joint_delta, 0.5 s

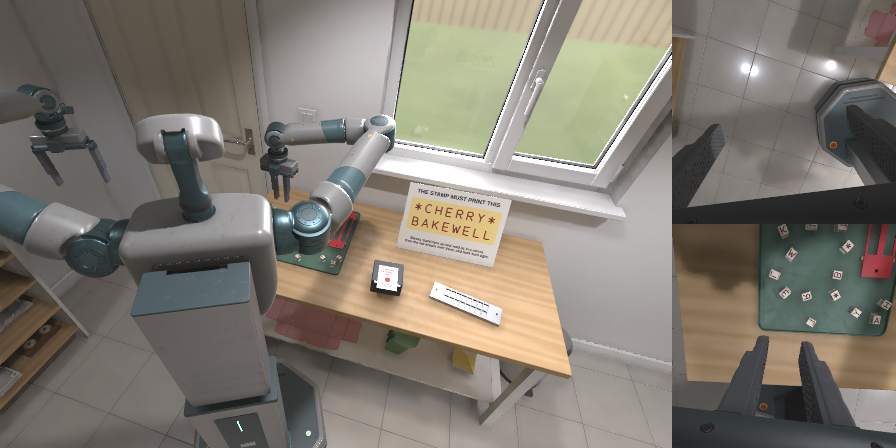R joints 103 43 -100 123 -83 84 -69, 497 -182 307, 0 0 -100, -53 -85 0, 32. L joints -18 122 24 113 120 -81 32, 475 441 456, 0 0 -100, 0 -100 0, 128. Torso joints 795. Base. Camera -543 -174 1112, 72 -16 -67, -18 -98 4

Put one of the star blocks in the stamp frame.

R421572436522382441692500 L502502501498503497499500 T497 B500500500
